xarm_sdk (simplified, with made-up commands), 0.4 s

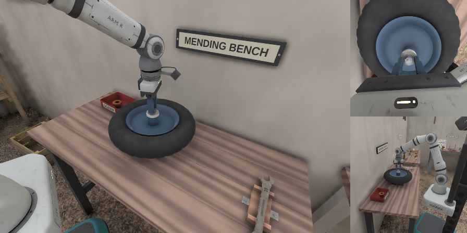R 556 59 167, 0 0 -100, -71 -71 0, 31. Base. Camera 302 -420 507, 50 65 -58, 81 -58 4
arm.set_servo_cartesian([556.1, 59.2, 166.8, 180.0, 0.2, -44.9])
arm.set_gripper_position(238)
base.move(0.0, 0.0, 0.0)

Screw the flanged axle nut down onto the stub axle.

arm.set_servo_cartesian([556.7, 59.3, 166.5, 180.1, 0.0, -38.7])
arm.set_gripper_position(0)
base.move(-0.1, 0.0, 0.0)
